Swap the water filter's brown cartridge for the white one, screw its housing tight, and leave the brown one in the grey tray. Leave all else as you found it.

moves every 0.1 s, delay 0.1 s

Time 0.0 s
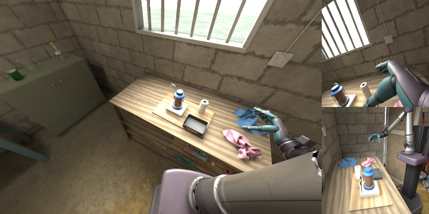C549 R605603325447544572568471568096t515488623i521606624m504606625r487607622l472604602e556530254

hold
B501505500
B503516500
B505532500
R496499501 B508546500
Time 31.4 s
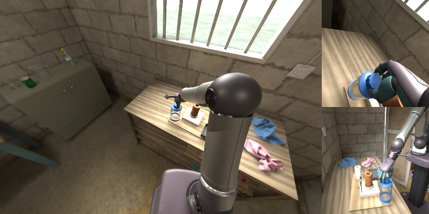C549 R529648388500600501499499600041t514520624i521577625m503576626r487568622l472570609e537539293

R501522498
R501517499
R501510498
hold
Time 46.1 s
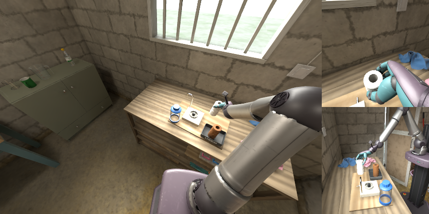C549 R607648386477575562594500535049t517514624i521578625m504578625r487571622l473573609e575544289

R431499511500487500500
R432499510500487500500
R440501509500488500500
R451505507501490500500
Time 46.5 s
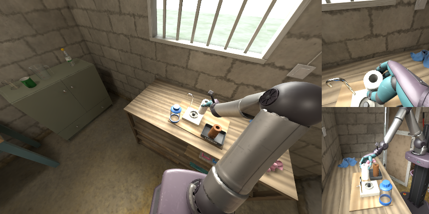C549 R584647390468575558587500549049t516514624i521578625m504578625r487571622l473573609e569542290

R467506505
R483505502
R494502500500499501500
hold
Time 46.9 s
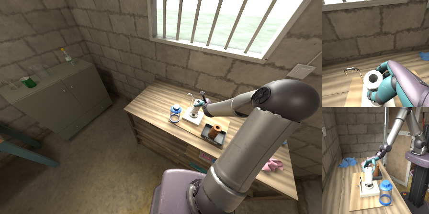C549 R570649392463575555583499556049t516514624i521578625m504578625r487571622l473573609e567543293

hold
hold
R501502500498500498500
R501505501497500497500
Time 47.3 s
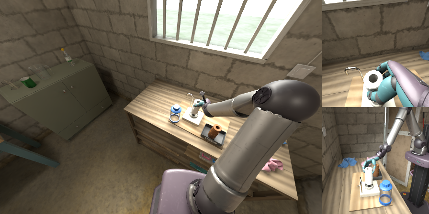C549 R570650392462575555582500557049t516514624i521578625m504578625r487571622l473573609e567543293

R501510502497500497500
R500514501t499529493
R501518499
R501519499
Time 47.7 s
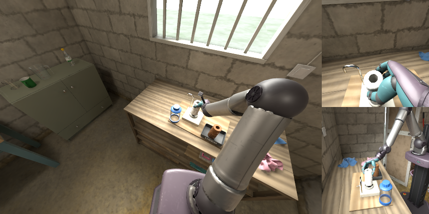C549 R570653393464577552582500557049t515514624i521578625m504578625r487571622l473573609e565544296

R500519498
R500517499
hold
R500505499
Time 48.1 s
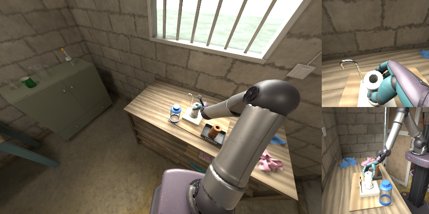C549 R570660393464577552583500557049t514514624i521578625m504578625r487572622l473573609e568547300

hold
hold
R500501499500499500500t501522496i500486498m500493499
R500501499500498500500t500508500i500495500m500498500r500499500
Rt500499500i500501500m500501500r500501500l500501500
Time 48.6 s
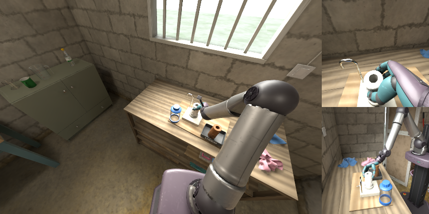C549 R570660393464577552582500557050t515514624i521578626m504578625r487572622l473573609e569548301

R500499498t499497500i500503500m500503500r500504500l500504500
R502488495t499496500i500505500m500505500r500506500l500506500
R504472492t500485499i499517499m500516499r500520500l500520498
R505454488500499499500t500487500i500514500m500513500r500520500l500518498
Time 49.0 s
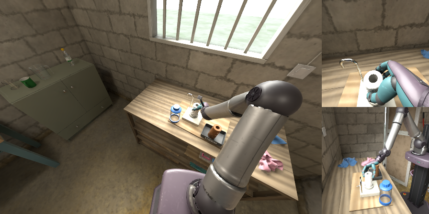C549 R571659392464577552582500558059t514509624i521583626m504583625r487577622l473579610e570548300

R502445486499497497500t500492500i500508500l500512497
R491451488496492494500t500499500
R479464492493488490500
R469480497491485488500
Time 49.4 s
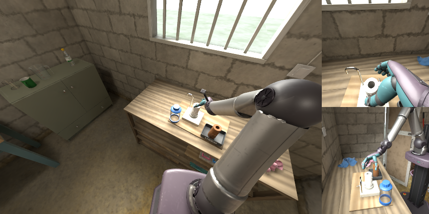C549 R570643389464580548579498562081t515499624i521595626m504594625r487595622l473593608e563539288

R464490500491483486500r501500500
R462496501491483486500
R462497501491482486500
R462497501491483486500
